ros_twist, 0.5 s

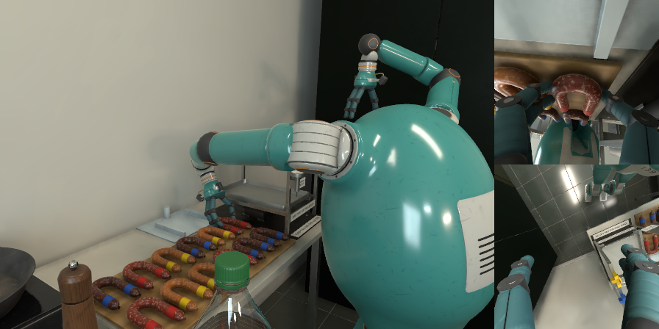R 330 -279 402, 0 0 -100, 0 100 0, 126, tips 0 -75 146, 12 74 147, -12 74 147. L 500 191 31, -54 -11 -83, 34 -94 -10, 68, tips 0 44 145, 12 -42 147, -12 -40 146. Base. Camera -476 757 504, 81 -54 -23, -55 -83 1

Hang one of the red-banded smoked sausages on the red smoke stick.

right_twist: {linear: {x: 0.000, y: 0.000, z: 0.000}, angular: {x: 0.00, y: 0.00, z: 0.00}}
right_gripper: {position: 0.126}
right_thumb: {thumb_x: 0.000, thumb_y: 0.000, thumb_z: 0.000}
right_index: {index_x: 0.000, index_y: 0.000, index_z: 0.000}
right_middle: {middle_x: 0.000, middle_y: 0.000, middle_z: 0.000}
left_twist: {linear: {x: -0.003, y: -0.001, z: 0.050}, angular: {x: 0.24, y: -0.59, z: 0.00}}
left_gripper: {position: 0.051}
left_thumb: {thumb_x: 0.000, thumb_y: -0.004, thumb_z: -0.001}
left_index: {index_x: 0.000, index_y: 0.003, index_z: 0.000}
left_middle: {middle_x: 0.000, middle_y: 0.002, middle_z: 0.000}
cmd_vel: {linear: {x: 0.000, y: 0.000}, angular: {z: 0.000}}
